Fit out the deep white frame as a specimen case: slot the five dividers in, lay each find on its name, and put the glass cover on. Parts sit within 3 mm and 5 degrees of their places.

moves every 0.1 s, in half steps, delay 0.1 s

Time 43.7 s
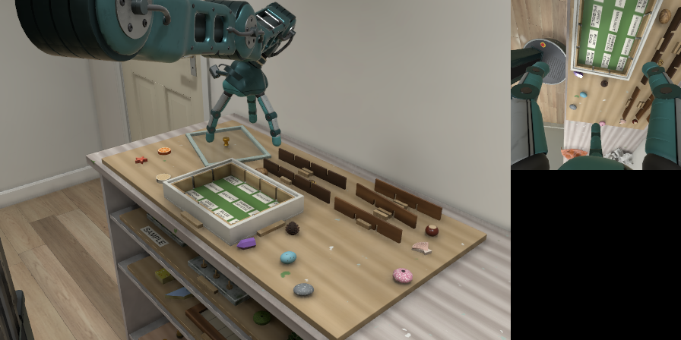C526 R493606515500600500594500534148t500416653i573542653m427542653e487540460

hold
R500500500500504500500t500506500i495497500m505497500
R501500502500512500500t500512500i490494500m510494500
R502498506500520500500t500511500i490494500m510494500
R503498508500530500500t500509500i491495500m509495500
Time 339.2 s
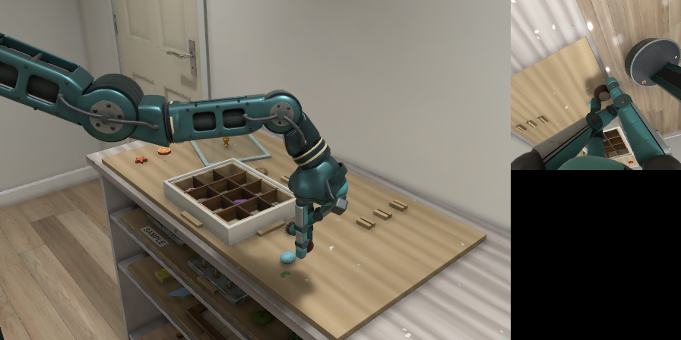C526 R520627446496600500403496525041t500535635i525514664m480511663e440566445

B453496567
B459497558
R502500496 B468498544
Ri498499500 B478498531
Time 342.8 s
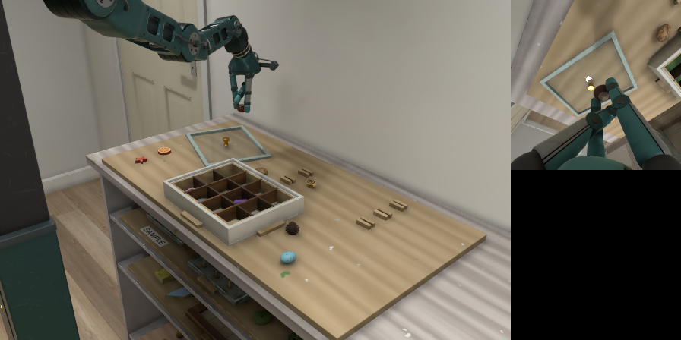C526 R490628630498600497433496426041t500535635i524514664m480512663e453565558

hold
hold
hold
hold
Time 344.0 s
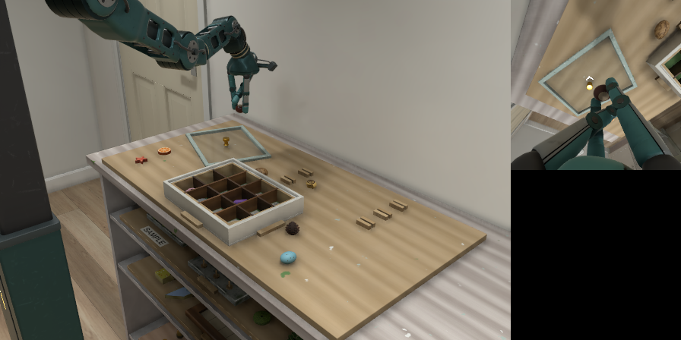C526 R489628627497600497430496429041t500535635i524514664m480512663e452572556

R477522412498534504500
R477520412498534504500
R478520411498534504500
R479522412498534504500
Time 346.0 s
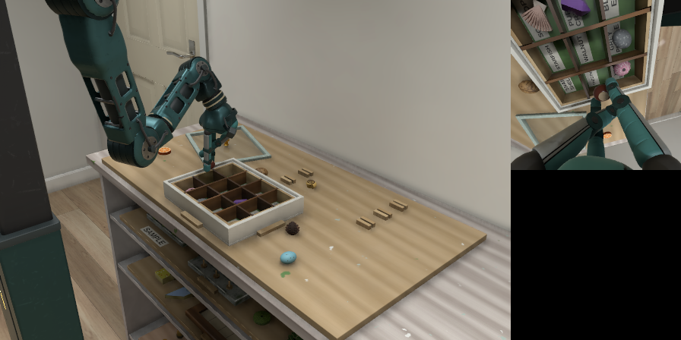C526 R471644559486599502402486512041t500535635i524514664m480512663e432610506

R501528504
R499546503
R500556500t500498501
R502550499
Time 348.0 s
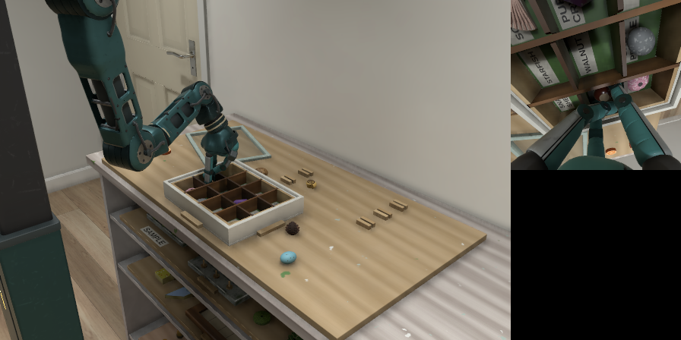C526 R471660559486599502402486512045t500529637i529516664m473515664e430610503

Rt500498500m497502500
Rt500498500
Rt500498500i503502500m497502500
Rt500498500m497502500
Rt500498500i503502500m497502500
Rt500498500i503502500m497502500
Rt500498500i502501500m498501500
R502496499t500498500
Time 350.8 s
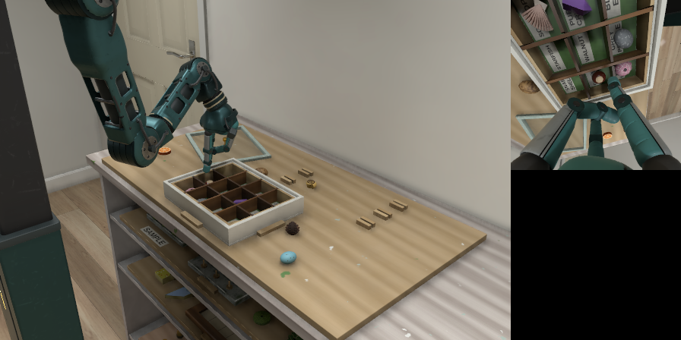C526 R472645559486599502402486512056t500528618i528516664m458524663e432610507

Rt500501492i507504500m488507497
Ri507504500m486508497
Ri507504500m487508496
Ri507504500m487507496
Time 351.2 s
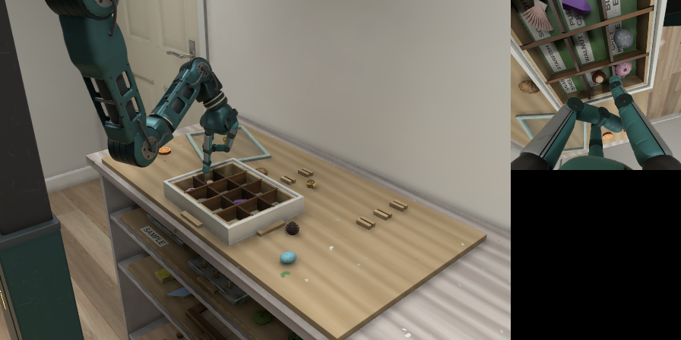C526 R472645559486599502402486512070t500530607i531518664m444532661e432610507

Ri507504500m493504497
Ri507504500m494504496
Ri507504500m494503496
Ri507504499m498501498
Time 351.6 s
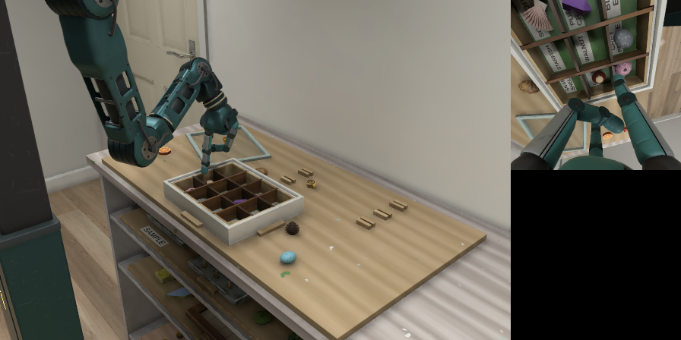C526 R472645559486599502402486512083t500530606i536521664m433539657e432609507

Ri507504499m503499500
Ri507504499m505497501
Rm505497501
Ri507504499m505497500
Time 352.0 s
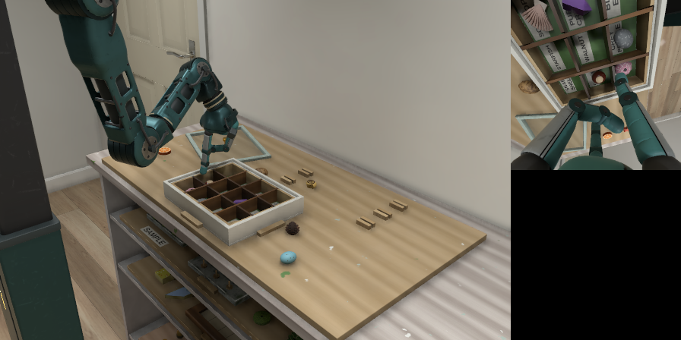C526 R472645559486599502402486512085t500530606i539523664m433539655e432609507

Ri507504499m505497500
Ri507504499m505497500
Ri507504499m506497500
Ri507504499m506497500
Ri507504499m506497500
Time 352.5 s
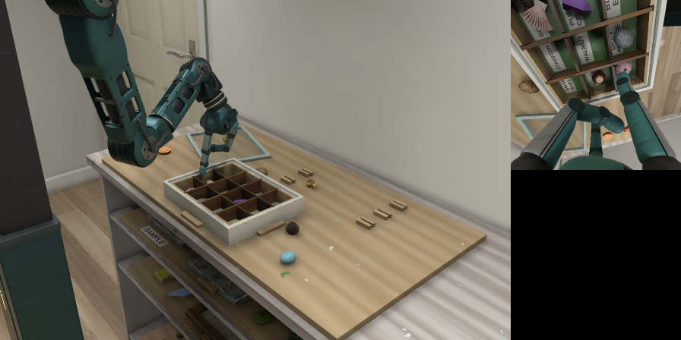C526 R471645559486599502402486512081t500530606i542524664m441534655e432610507

R498500504i507504499m505497499
R491500518499494498500i507504499m505497499
R479498536501486497500i507504499m505497499
R462498562502474496500i507504498m505497499
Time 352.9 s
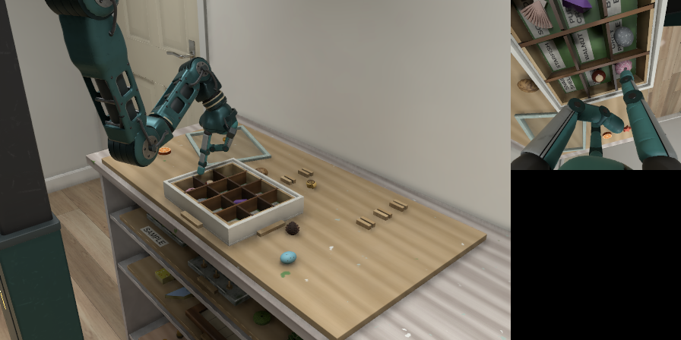C526 R471645561487599501401487510080t500530606i547527663m448530655e432609508

R450498580502466496500i507504498m505497498
R444498589502464496500i507504498m504498498
R444498589502464496500
R444498589502464496500i507504498
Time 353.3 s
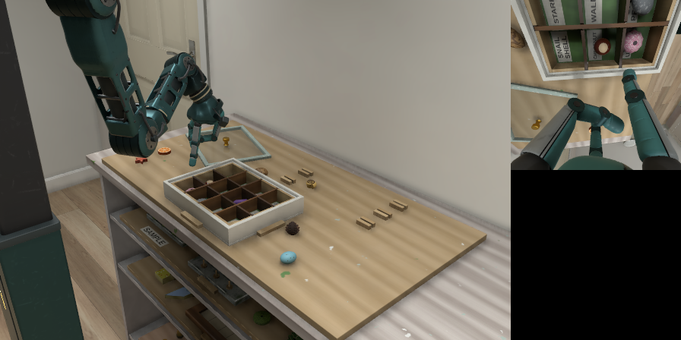C526 R461644577490599500401490487078t500530606i551529663m454526653e431607516

R444498589504464495500i507504498
R446498587504464495500i507504498
R446498587502464496500i507504498
R446498587502464496500i507504498
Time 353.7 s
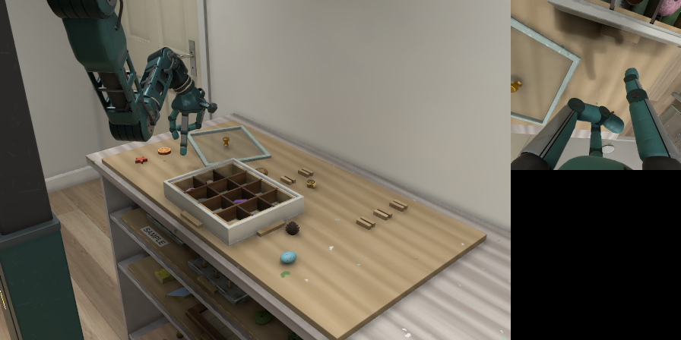C526 R449644596494600498409494460080t500530606i554531662m455526652e427603527

R444498589504464495500i507504498
R444498589505464497500i507504498
R447500586505466497500i507504498
R457516572503472498500i507504497
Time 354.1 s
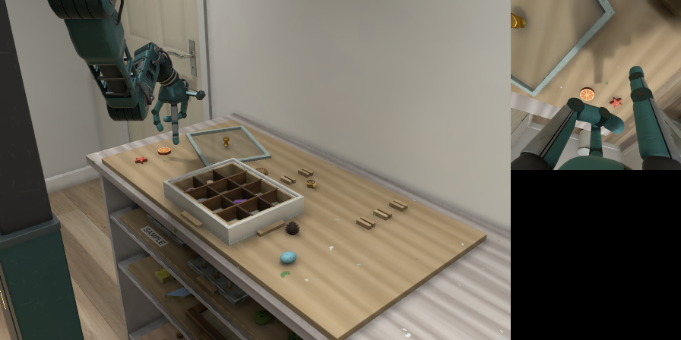C526 R436644616498600498423497436085t500530606i560535660m455526652e423595540

R467534554502478496500i507504497
R481538530502486499500i507504497
R495532511
R503518501503500501500i507504497
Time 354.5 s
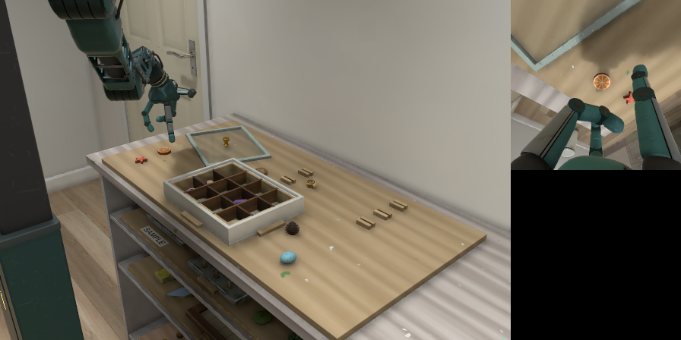C526 R429650628500600499435499424088t500530606i564537659m455526652e420587550

Ri507504497
Rt500499497i507504497
Ri507504497
Rt500499497i506504496
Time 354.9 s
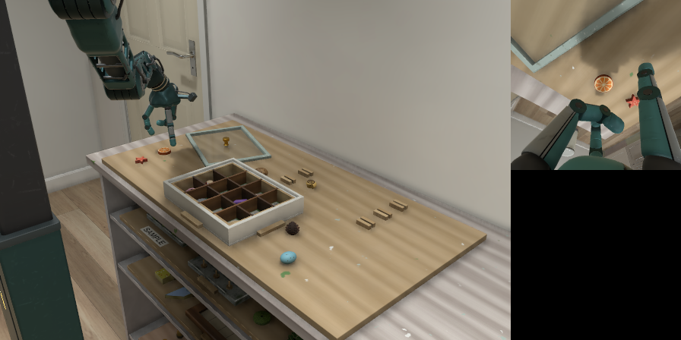C526 R429652629500600500435500424092t500530606i571541656m455526652e420587550

Ri506504496
Ri503502498
Rt500500501i498499500
Ri502501498
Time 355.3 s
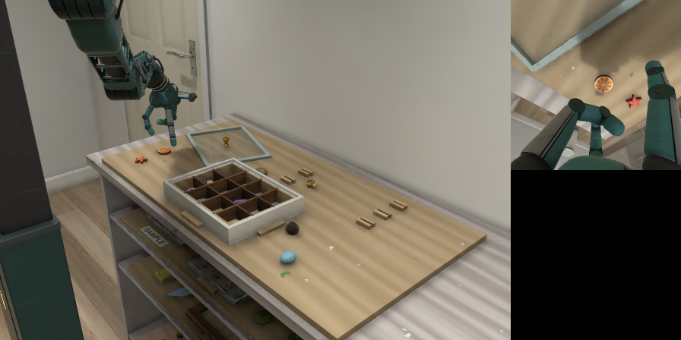C526 R429652629500600500435500424097t500529603i577544652m455526652e420587550

Rt500500502i500500499
Rt500500501i494496502
Rt500499497i491495503
Ri491495503
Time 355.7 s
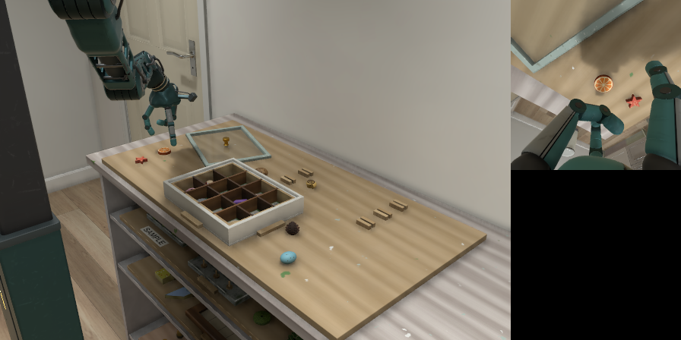C526 R429652629500600500435500424095t500529605i575543652m455526652e420587550

Ri493496502
Ri493496501
Ri494497501
Ri495497500
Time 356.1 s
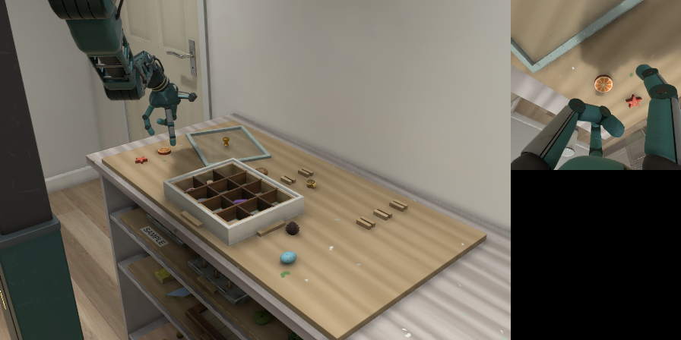C526 R429652629500600500435500424087t500528601i565537655m455526652e420587550

Ri495497500
Rt500500501i495497500
Rt500501501i495497499
Rt500501502i495497499
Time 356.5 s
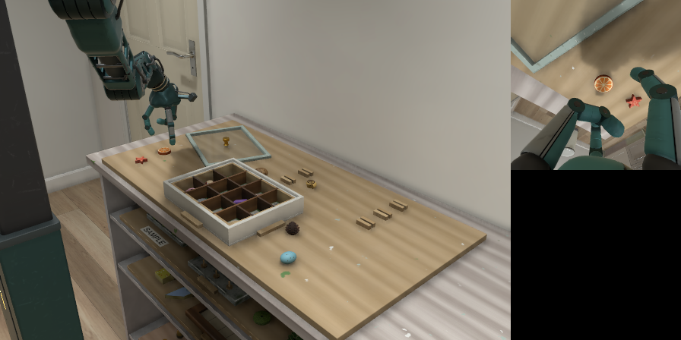C526 R429652629500600500435500424081t500528601i558533656m455526652e420587550

Ri497498499
Rt500501502i494497499
Rt500501502i494497499
Rt500500502i494497499
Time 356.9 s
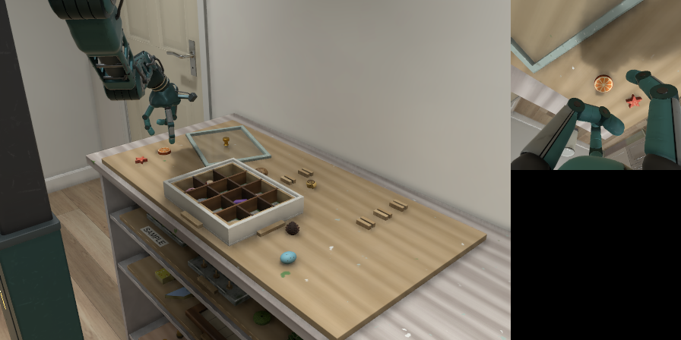C526 R429652629500600500435500424077t500529604i551530654m455526652e420587550

Rt500500502i495497498
Ri497498499
hold
hold
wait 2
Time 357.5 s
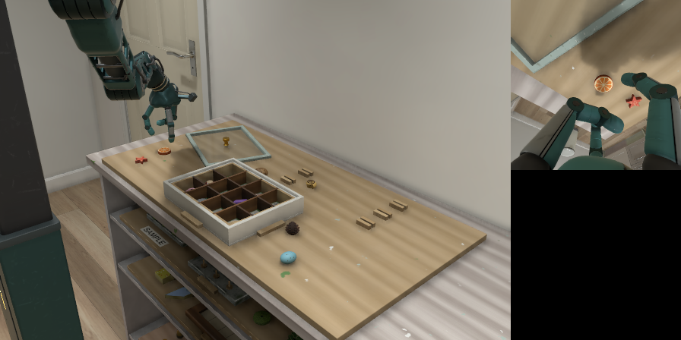C526 R429652629500600500435500424073t500529606i545526653m455526652e420587550

R499512498
R497524499t500500499
R497530499
R497532499
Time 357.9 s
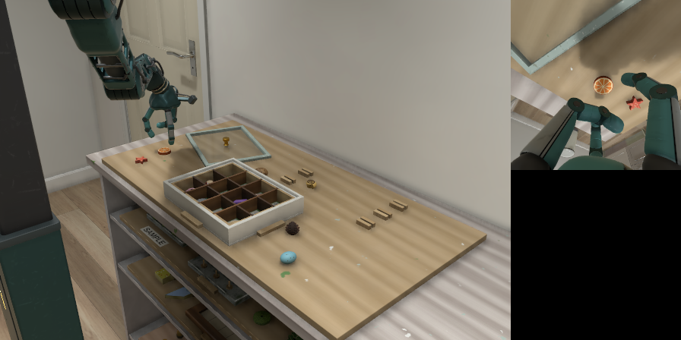C526 R429655628500600500435500424073t500529606i545526653m455526652e420586550

R497528499
R500518500t500500501
R500508500
hold
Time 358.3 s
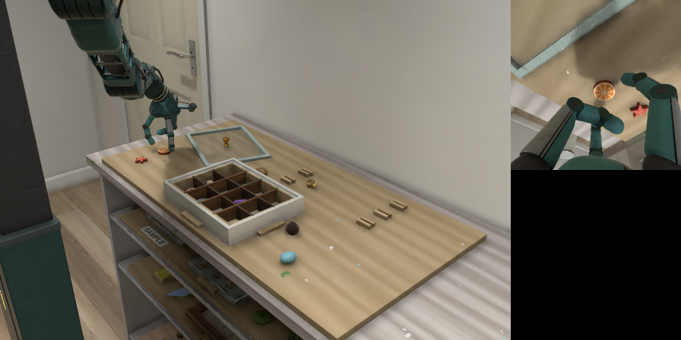C526 R428660628500600500435500424073t500529606i545526653m455526652e420585552

Rt500500499
hold
hold
Rt500507514i482489508m518489509
Rt500508526i470483509m530483509
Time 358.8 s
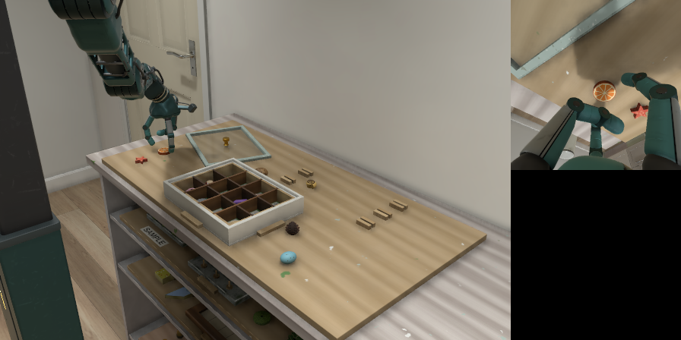C526 R428661628500600500435500424073t500530606i545526653m455526653e420585552

Rt500502528m528484507
Rt500498515
Rt500499504i488493498
Rt500502499i494496499m506496499
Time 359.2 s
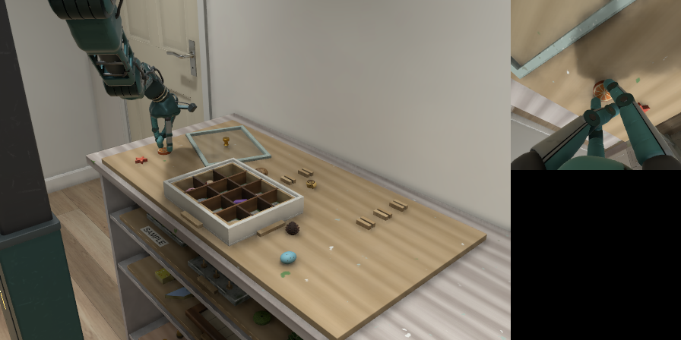C526 R428660628500600500435500424037t500534636i520512663m480512663e420585552

Rt500501499
Ri494496499m507496498
Ri493496498m508496498
Ri491495498m508495498
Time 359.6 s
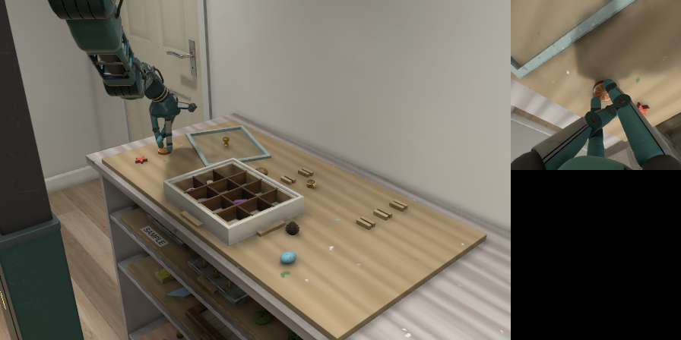C526 R428660628500600500435500424038t500535635i520511663m480511663e420585552

R502502499i491495497m510494498
R502500499i490494497m510494497
R500498500i490494497m509495498
R500496500i489494497
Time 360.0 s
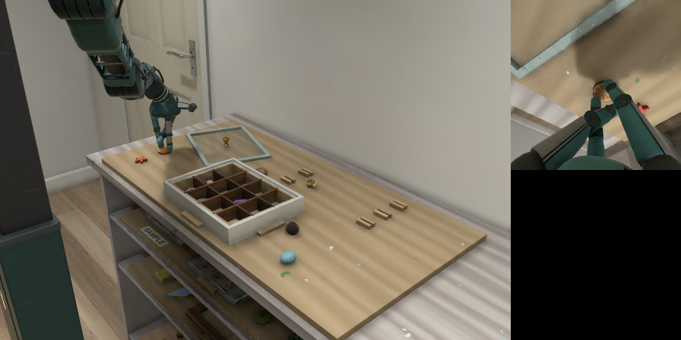C526 R428660628500600500435500424037t500535635i520511663m480511663e420585551

R500494500i488493497
R500492500i488493496m510494497
R500486500
R500480500i488493496
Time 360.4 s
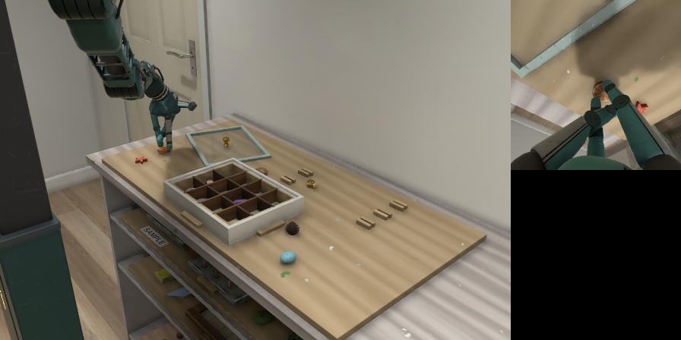C526 R428659628500600500435500424037t500535635i518510662m479512663e420585551

R500470500i488493496m513493496
R502458496m515492495
R515442483500504500500i487493496m516491495
R531434467500510500500m517490494
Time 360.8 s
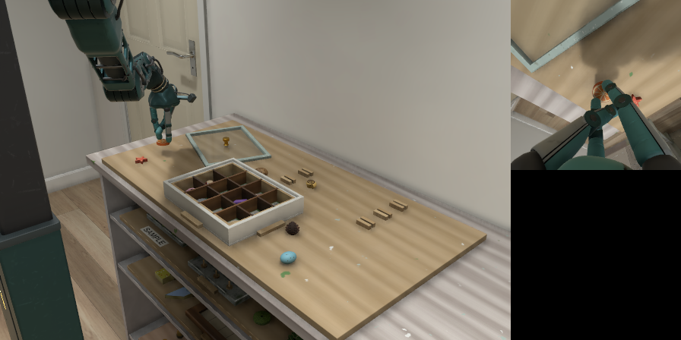C526 R429651628500600500435500424038t500535635i518510662m478513663e420587549

R548456446500516500500i486492495
R563484429500520500500i485491495m517490494
R570498421497522499500i484491494m519489493
R569500424497522499500i482490494m520488493
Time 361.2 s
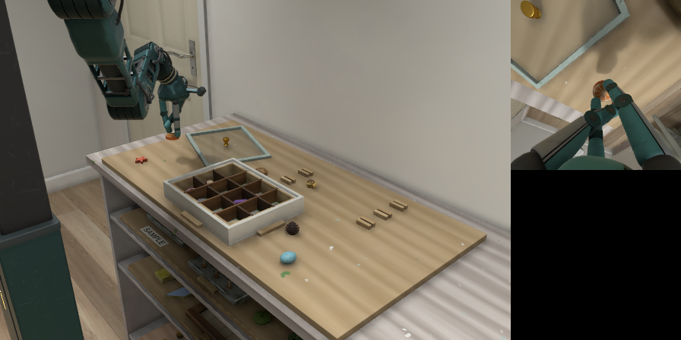C526 R440643615500600501426501433038t500535635i520511663m479512662e424596539

R568502425499522498500m521488493
R568504422499524498500i481489493
R568502422500524500500i480488493m519489493
R567502424500522500500i479488492m521488492
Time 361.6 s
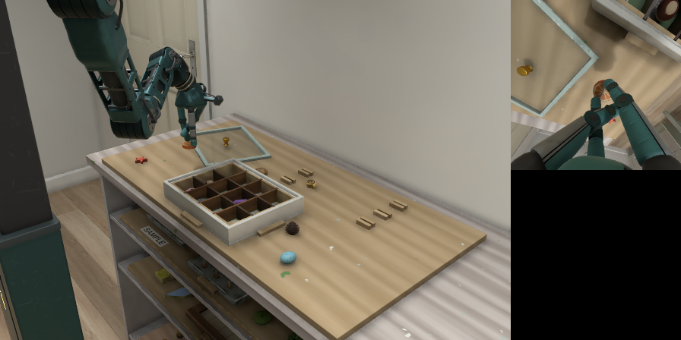C526 R455643598501600500415501447038t500535635i521512663m481511663e428603527

R568502422499522498500i478488492
R569502424499522498500i477487492m522487492
R568502425499522498500m523487491
R567502424499522498500i476486491
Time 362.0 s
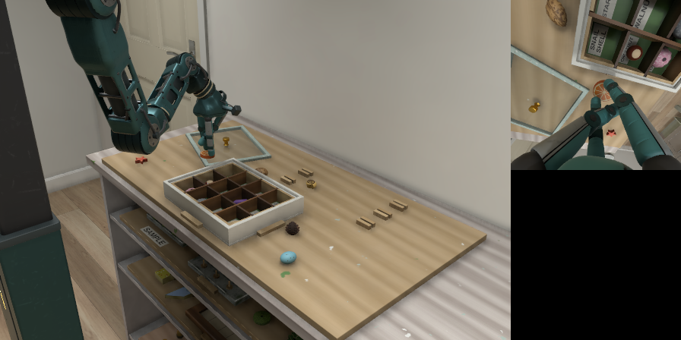C526 R470644581501600501408501462037t500535635i520512663m481511663e432607516

R567500424499522498500i475486490m524486490
R567500424500522500500i474485490m525486490
R567502424500522500500i474485489m526485490
R568502425499522498500i473484489m526485489
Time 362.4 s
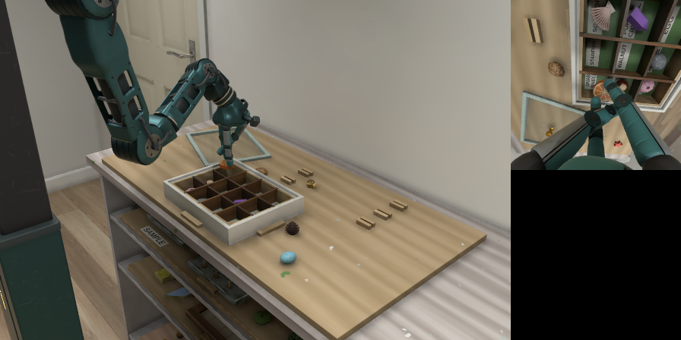C526 R485644564501600501402501478037t500535635i520512663m481511663e434609508

R568502425499522498500i472484488m527484489
R568500425499522498500i471484488
R567500424499522498500i471483487m528484488
R566500426499522498500i470483487m529483488
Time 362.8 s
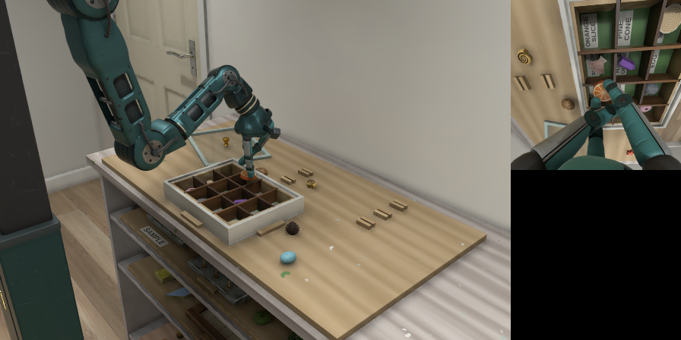C526 R500644547501600501400501495037t500535635i519511663m480512663e436609503

R562500431499522498500i470483486m529483487
R555500439499518498500i469482486m530483487
R539502454499512498500i468482485m531482486
R523500473499508498500i468481485
